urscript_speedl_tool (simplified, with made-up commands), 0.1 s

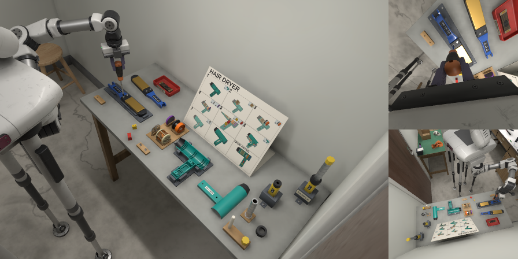R -293 803 1066, 0 100 0, 92 0 38, 31. Base. Camera 1021, 5 75 66, 100 -7 0

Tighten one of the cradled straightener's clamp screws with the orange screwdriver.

speedl(in_tool([0.003, 0.003, 0.033, 0.01, 0.00, 0.35]), a=5)
rq_move(205)
set_base([0.000, 0.000, 0.00])
